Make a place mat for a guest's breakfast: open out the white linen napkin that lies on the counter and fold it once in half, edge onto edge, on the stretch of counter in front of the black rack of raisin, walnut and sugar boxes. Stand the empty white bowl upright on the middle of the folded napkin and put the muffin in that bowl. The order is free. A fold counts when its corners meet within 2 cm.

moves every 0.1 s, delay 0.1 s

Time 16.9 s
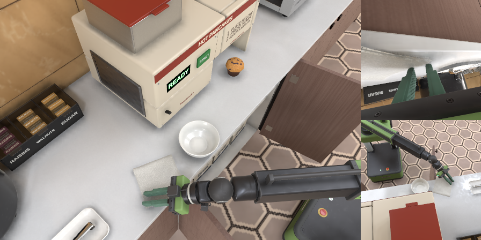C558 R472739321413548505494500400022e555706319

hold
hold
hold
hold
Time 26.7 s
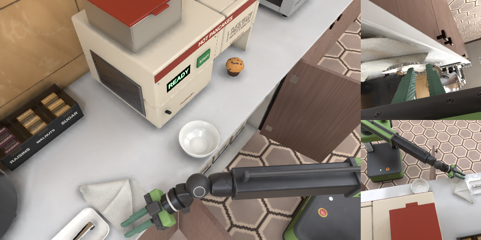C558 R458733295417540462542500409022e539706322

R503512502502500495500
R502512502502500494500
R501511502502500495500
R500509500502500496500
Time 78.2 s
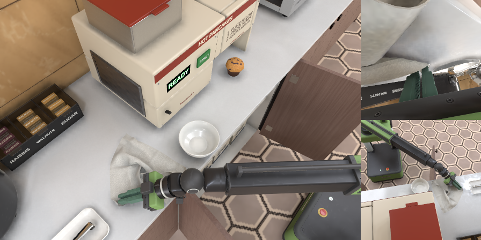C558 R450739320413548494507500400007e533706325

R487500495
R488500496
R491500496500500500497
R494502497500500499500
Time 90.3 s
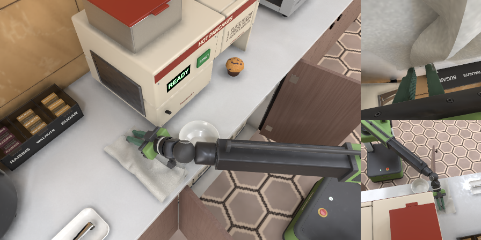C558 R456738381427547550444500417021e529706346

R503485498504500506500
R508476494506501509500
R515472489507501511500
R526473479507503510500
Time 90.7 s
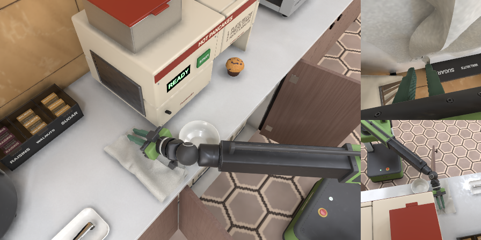C558 R458731380424538553443500418021e534706343

R537477471506505508500
R548483463505507506500
R554489457503509504500
R557497456501510501500
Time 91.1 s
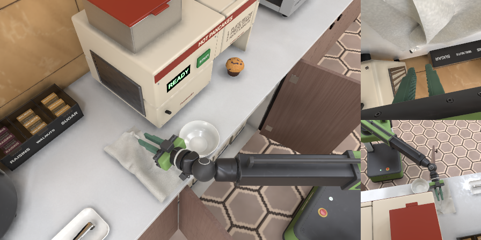C558 R470726370424529559439500421021e544706333

R556504457499510498500
R550511462497508496500
R542516467495507495500
R530518476494504494500
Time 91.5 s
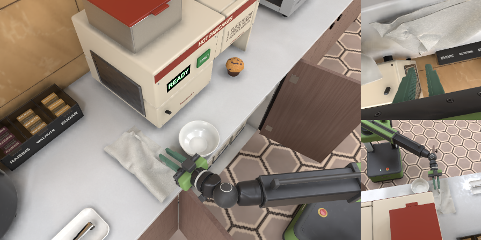C558 R491727354432532566430500428021e561706313

R519518485494502494500
R509513493
R504508497
hold
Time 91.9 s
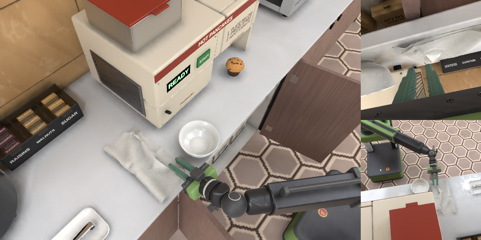C558 R495732350435538565429500429021e564706310

hold
hold
R499501498500493500500
R498502496500487499500
R498506495498482498500
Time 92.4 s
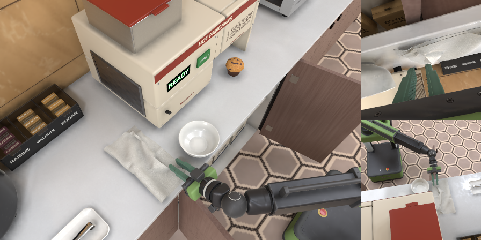C558 R495732350434539564430500428021e565706310

R497509493497481497500
R498513494496486495500
R499514497496493494500
R499514498497498494500
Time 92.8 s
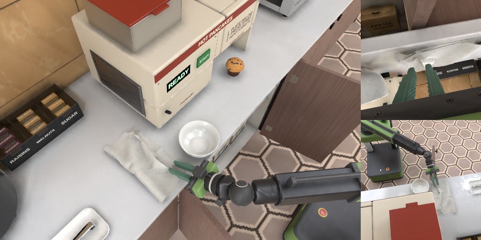C558 R495736348424544548447500415021e571706318

R499511499497499495500
R500507500
R500504500499500499490
R500502500499500499490
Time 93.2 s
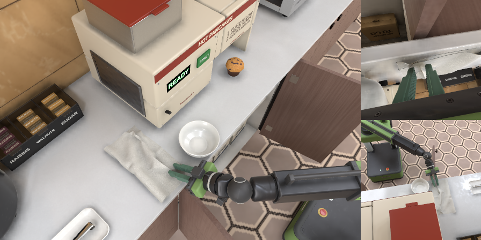C558 R494739347425549545448500414021e569706319

R500501500500500500492
R500501500500500500495
hold
R499501501500500500495
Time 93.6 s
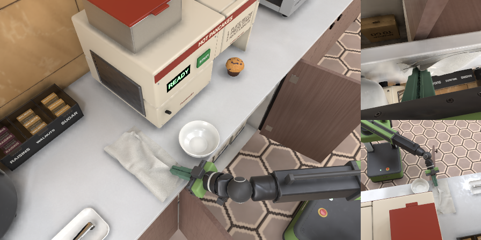C558 R495739347425549545448500414002e569706319

hold
hold
R500500500500501500500
R501494499501504503500
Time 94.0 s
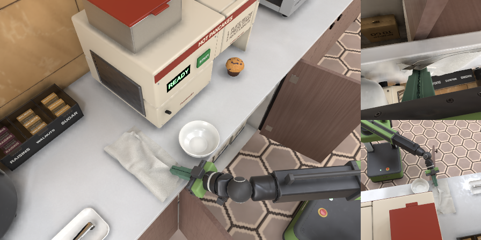C558 R494739347425549545448500414002e569706319

R503488498503507505500
R504485497504510506500
R505485496504511505500
R504490497503509504500
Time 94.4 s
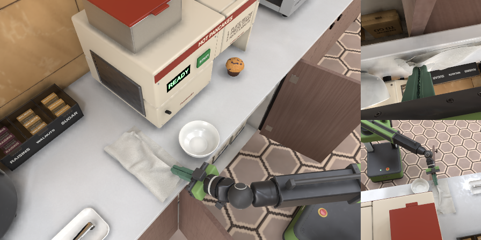C558 R495736347427544552441500419002e569706315

R502494498
hold
R500499501
hold
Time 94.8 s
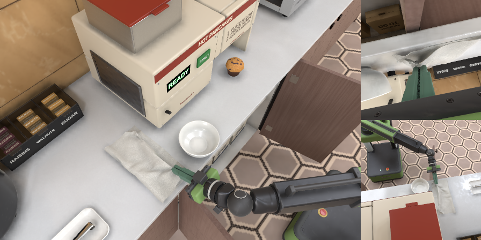C558 R496734346429541558437500423002e568706311

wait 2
R502501501500504499500
R505503502499507499500
R506505503498509498500
R506507504498509498500
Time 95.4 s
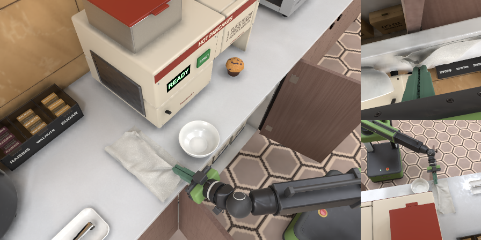C558 R498734347433542562432500427002e567706309

R504509503497508497500
R502510502497506496500
R501510501498502495500
R500509501499500495510
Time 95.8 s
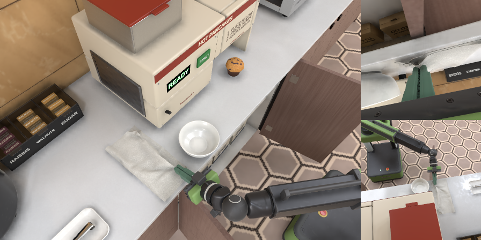C558 R499738348440547565427501432002e563706308

R501506501499499496506
R501503502
R504501504
R505500505500500500512
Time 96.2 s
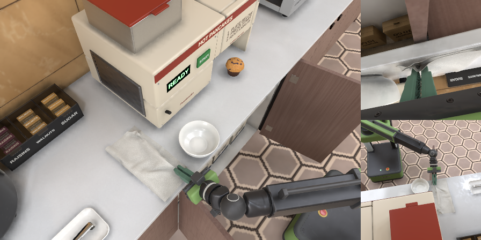C558 R499739348441549564428503431005e563706309

R506500506
R505500505500500500516
hold
R501499501
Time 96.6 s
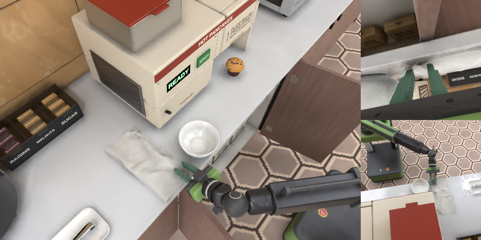C558 R501739350441549564428503431027e565706310

R500494500501501503497
R498487500503501506505
R492480501505498508500
R483476503507494509512
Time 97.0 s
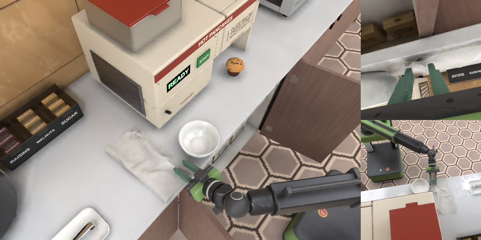C558 R500736350438544566427501431032e566706309

R471479505506490508500
R462484507505486506509
R456491509503484503500
R456496509501484501505
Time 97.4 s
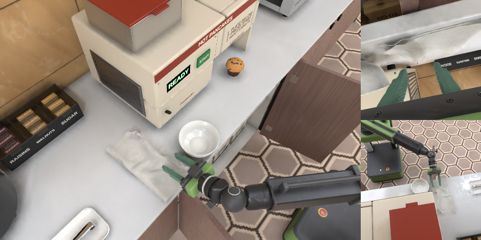C558 R490730352428536560436500423051e564706313

R460501509500486500500
R465503507499487499504
R471505507499490498500
R477505505498492498500
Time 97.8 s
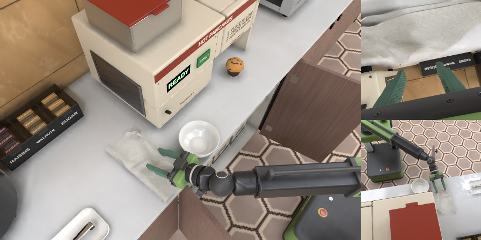C558 R476731355419536546450500413060e555706325

R486504503
hold
hold
R500500500
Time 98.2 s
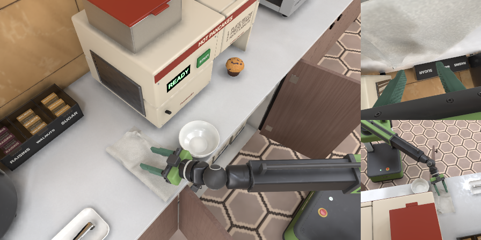C558 R472732356418538543454500411060e552706328

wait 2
R497505504499502498500
R495510506498503496500
R495515507497503494500
R497517504496502493500
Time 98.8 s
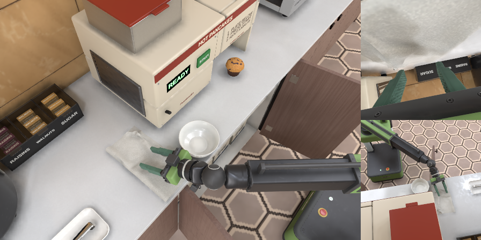C558 R471734357420541544452500412060e549706328

R498516502496501493500
R499513500497500494500
R496508498
R493504496499501498500
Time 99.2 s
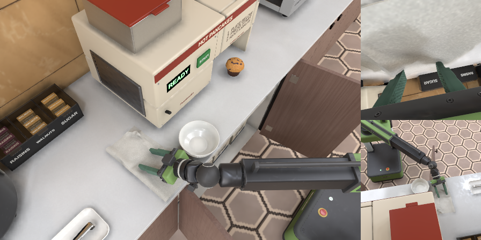C558 R470739357424548543451500413060e546706329

R490502493500502499500
R489501492500502500500
R488501491500502500500
R489501492500502500500
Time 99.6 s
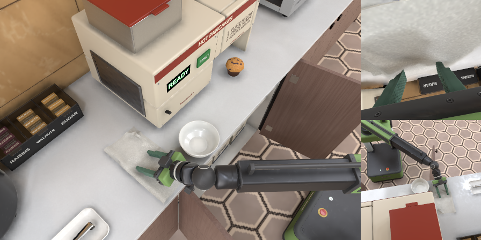C558 R468739356425549544450500414060e543706327

hold
hold
hold
hold
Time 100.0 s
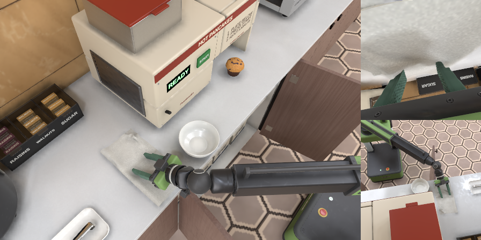C558 R465739354426549545448500415060e540706324

R499499500
R499494500e499493500
R499485500e499485500
R500476500e500477500
R500468500e501473499
